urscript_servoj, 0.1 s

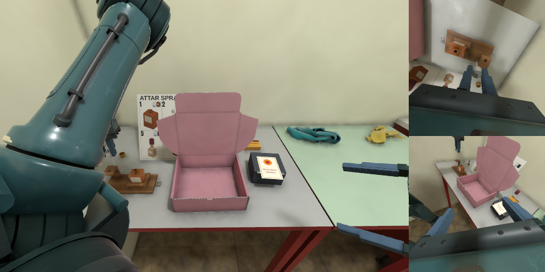R joints 31 28 -13 121 -90 85 -55, 403 -69 281, 9 89 -45, 92 10 39, 110. L joints 125 12 114 109 61 53 118, 263 557 174, 1 1 -100, -66 75 0, 21. Torso joints 462. Base. Head 34 36. Camera 101 50 555, 66 46 -59, 57 -82 0
servoj([0.5409, 0.4912, -0.2249, 2.1100, -1.5742, 1.4896, -0.9602]) # right
rq_move(0) # right
servoj([2.1890, 0.2095, 1.9915, 1.8950, 1.0672, 0.9205, 2.0557]) # left
rq_move(207) # left
set_torso([0.462])
set_base([0.000, 0.000, 0.0000])
set_head([0.6021, 0.6361])

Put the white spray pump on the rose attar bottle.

servoj([0.5380, 0.4912, -0.2249, 2.1114, -1.5753, 1.4884, -0.9618]) # right
servoj([2.1411, 0.0893, 2.0125, 1.9497, 1.1465, 0.9580, 2.3695]) # left
rq_move(220) # left
set_torso([0.463])
